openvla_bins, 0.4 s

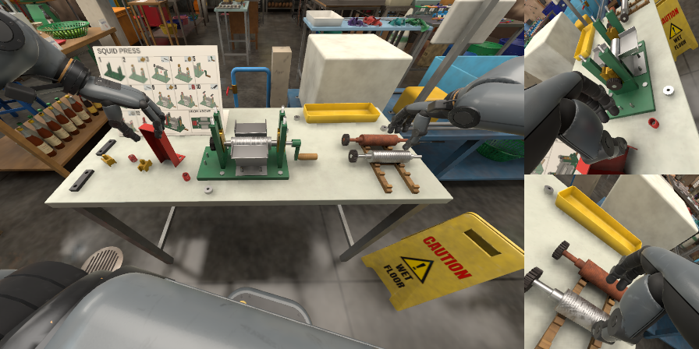R 413 -113 520, 0 64 77, 2 -77 64, 58, tips 17 9 123, 27 84 125, 6 84 125, -16 84 121. L -291 -103 439, 0 64 77, -90 33 -27, 32, tips 16 -22 123, 26 -71 125, 6 -71 125, -15 -71 121. Base. Head 14 50. Camera 1241, 0 -64 -77

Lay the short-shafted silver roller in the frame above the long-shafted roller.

128 130 130 127 128 128 154 128 128 128 128 128 128 128 128 128 128 128 128 128 128 128 128 128 128 87 128 128 128 128 128 128 128 128 128 128 128 128 128 128 128 128 128
